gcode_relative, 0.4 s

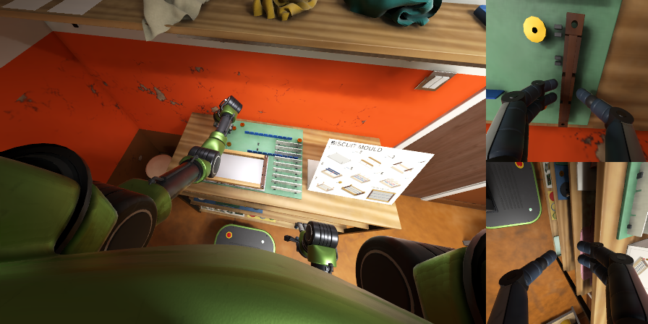R 187 -221 878, 38 0 -93, 93 0 38, 31, tips 0 -25 145, 12 24 147, -12 24 147. L 697 237 869, 8 -1 -100, 4 100 0, 28, tips 0 23 145, 12 -22 147, -12 -22 147. Base. Camera 95 11 1662, 45 8 -89, 18 -98 0

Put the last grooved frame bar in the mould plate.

T1 G91 G1 X0.0 Y0.0 Z0.0 A0.0 B0.0 C0.0 S31.2
T2 G91 G1 X0.3 Y0.1 Z-9.7
